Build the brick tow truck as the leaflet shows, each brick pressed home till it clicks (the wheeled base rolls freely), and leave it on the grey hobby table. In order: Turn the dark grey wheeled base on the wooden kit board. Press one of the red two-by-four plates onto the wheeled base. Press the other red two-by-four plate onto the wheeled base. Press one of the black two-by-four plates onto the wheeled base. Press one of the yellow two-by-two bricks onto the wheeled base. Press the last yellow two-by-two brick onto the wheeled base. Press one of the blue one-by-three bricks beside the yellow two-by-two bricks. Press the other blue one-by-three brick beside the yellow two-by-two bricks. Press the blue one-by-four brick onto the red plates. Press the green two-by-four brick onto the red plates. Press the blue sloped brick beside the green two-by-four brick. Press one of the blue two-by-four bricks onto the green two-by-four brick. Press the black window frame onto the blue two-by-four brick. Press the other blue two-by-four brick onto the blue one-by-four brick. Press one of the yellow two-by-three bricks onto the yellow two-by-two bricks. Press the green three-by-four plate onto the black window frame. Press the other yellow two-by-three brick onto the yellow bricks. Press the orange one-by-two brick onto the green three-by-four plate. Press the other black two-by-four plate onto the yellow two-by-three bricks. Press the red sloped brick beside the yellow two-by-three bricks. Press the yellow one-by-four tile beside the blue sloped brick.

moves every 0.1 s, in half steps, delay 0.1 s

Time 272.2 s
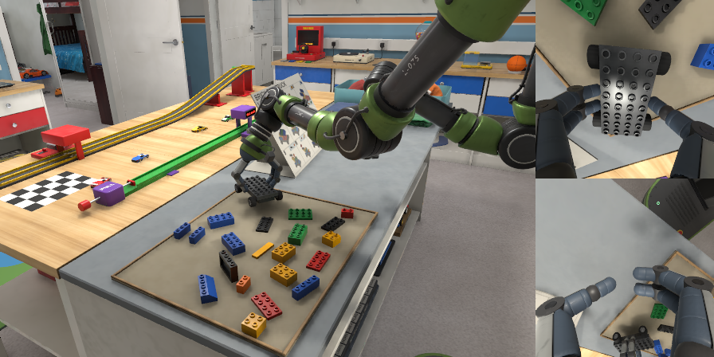C524 R566602511500600500514500401021t500481629i512518630m488518630e644577464 L490618499501600500407501462059t500539638i512462639m488462639e547558430

L494492491500612503500
L494496491500606503500
L493500492502596501500
L495506494502576501500
L496514495502552501500
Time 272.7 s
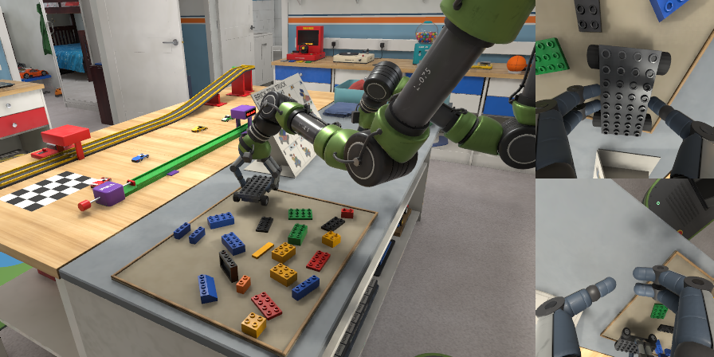C524 R566602511500600500514500401021t500481629i512518630m488518630e644577464 L489617497500600499407501536059t500539638i512462639m488462639e551566418

L498522496502528501500
L500526497
L500524497500504500500
L501520498
L501512498
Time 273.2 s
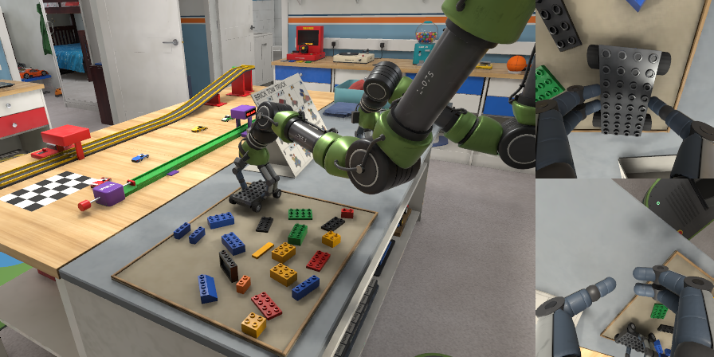C524 R566602511500600500514500401021t500481629i512518630m488518630e644577464 L488622497500600500418500557059t500539638i512462639m488462639e551567415

hold
hold
L501500498
hold
hold
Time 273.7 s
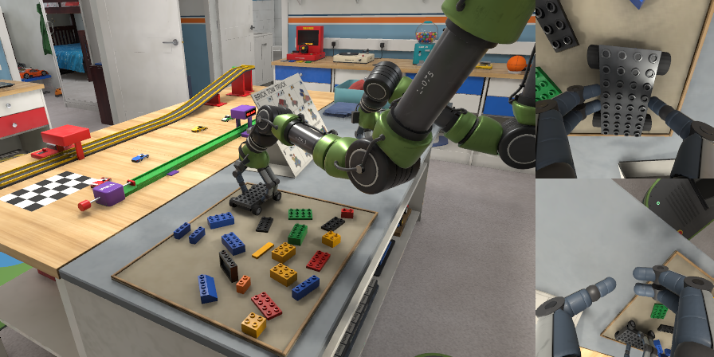C524 R566602511500600500514500401021t500481629i512518630m488518630e644577464 L488623497500600500418500557059t500539638i512462639m488462639e551567415

hold
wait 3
Lt500496499i500503499m500503499
L500496500t500499500i500500501m500500501
L500492500t500501502i500498502m500499502
L500484500t500503505i500497505m500497505
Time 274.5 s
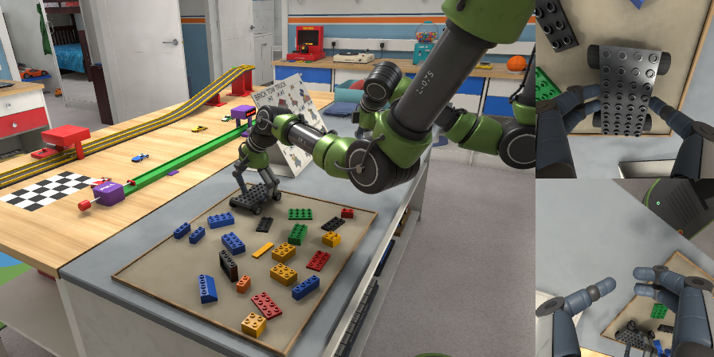C524 R566602511500600500514500401021t500481629i512518630m488518630e644577464 L488623497500600500418500557061t500540638i512461640m488462640e551567415

L501462498t500504506i500498505m500498505
L501444498t500505505i500496505m500496505
L502448497m500497503
L501468498m500497502
Li500499501
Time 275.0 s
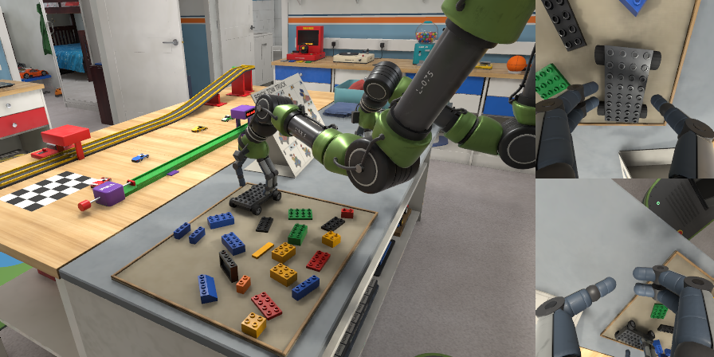C524 R566602511500600500514500401021t500481629i512518630m488518630e644577464 L488616497500600500418500557073t500546645i512456646m488456646e550567415

Li500499500
L501498498
hold
L502498484500498500500t500491490i500508490m500508491
L506500459500494500500t500487484i500512485m500511486
L508500423500484500500t500488486i500512486m500511485
